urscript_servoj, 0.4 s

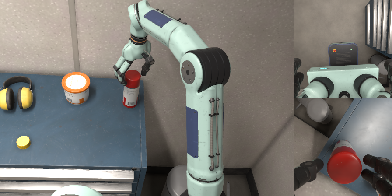R joints 45 7 -22 83 -29 85 -121, 254 -747 171, 2 0 -100, 87 50 2, 74, tips 0 -49 176, 15 48 178, -15 48 178. L joints -54 14 -3 86 -51 116 102, 368 -15 358, 0 0 -100, 0 -100 0, 152, tips 0 92 177, 15 -91 178, -15 -91 178. Torso joints 538. Camera 328 93 1000, -11 -65 -75, -99 4 12
servoj([0.7886, 0.1231, -0.3862, 1.4476, -0.5054, 1.4802, -2.1090]) # right
rq_move(130) # right
set_thumb([0.000, -0.049, 0.176]) # right
set_index([0.015, 0.048, 0.178]) # right
set_middle([-0.015, 0.048, 0.178]) # right
servoj([-0.9395, 0.2509, -0.0579, 1.5084, -0.8857, 2.0329, 1.7832]) # left
rq_move(0) # left
set_thumb([0.000, 0.092, 0.177]) # left
set_index([0.015, -0.091, 0.178]) # left
set_middle([-0.015, -0.091, 0.178]) # left
set_torso([0.538])

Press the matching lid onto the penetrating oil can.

servoj([0.7788, 0.1099, -0.3844, 1.3887, -0.5481, 1.5719, -2.1396]) # right
rq_move(120) # right
set_thumb([0.000, -0.051, 0.176]) # right
set_index([0.015, 0.050, 0.178]) # right
set_middle([-0.015, 0.050, 0.178]) # right
servoj([-0.9393, 0.2496, -0.0580, 1.5101, -0.8850, 2.0316, 1.7838]) # left
